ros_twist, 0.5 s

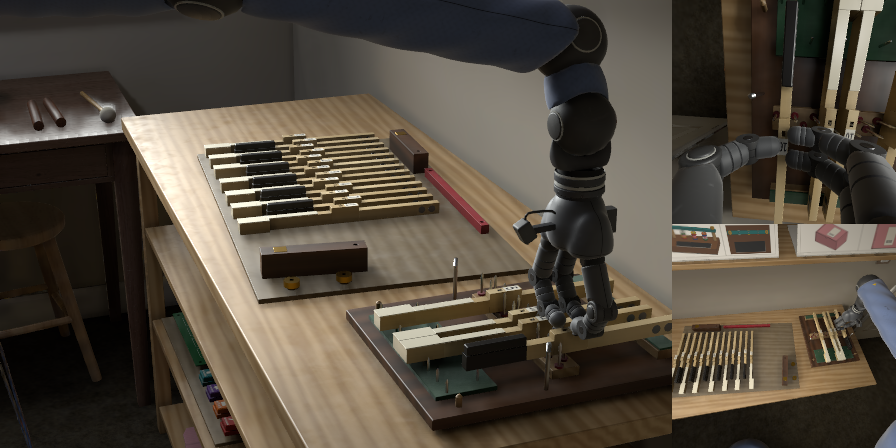R 858 -804 74, 1 -4 -100, 2 100 -4, 6, tips 0 -16 159, 15 13 160, -15 13 160. Base. Camera 173 -1884 714, 30 88 -37, 94 -33 -1

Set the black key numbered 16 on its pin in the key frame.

twist: {linear: {x: 0.000, y: 0.000, z: -0.012}, angular: {x: 0.00, y: 0.00, z: 0.00}}
gripper: {position: 0.009}
thumb: {thumb_x: 0.000, thumb_y: -0.018, thumb_z: 0.010}
index: {index_x: 0.000, index_y: 0.016, index_z: 0.006}
middle: {middle_x: 0.000, middle_y: 0.016, middle_z: 0.007}
cmd_vel: {linear: {x: 0.000, y: 0.000}, angular: {z: 0.000}}
